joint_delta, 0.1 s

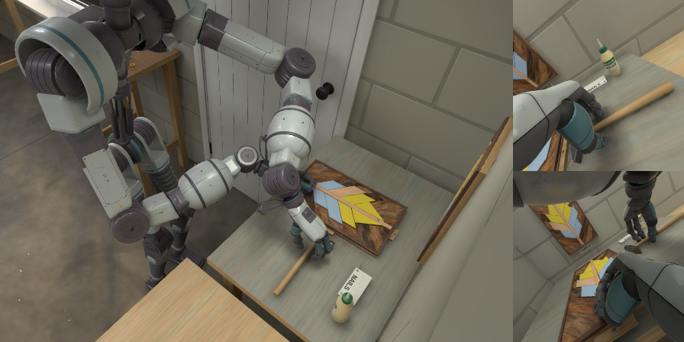R joints 23 11 -58 102 -48 -61 141, 608 167 891, 67 62 -40, 70 -71 7, 0, tips 24 51 133, 28 65 136, 9 55 81. L joints 77 22 -95 96 25 -66 79, 689 -99 883, 9 -2 -100, -98 19 -9, 36, tips 21 -30 153, 33 -86 155, 9 -87 154. Torso joints 557. Base. Camera 787 -750 1897, -27 63 -73, 90 43 3

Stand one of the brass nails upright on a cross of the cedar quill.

R500500500499497501502500t500503499i501496498m500500500 L500501499499500505496498t500498500i500502500m500501500 B500500500
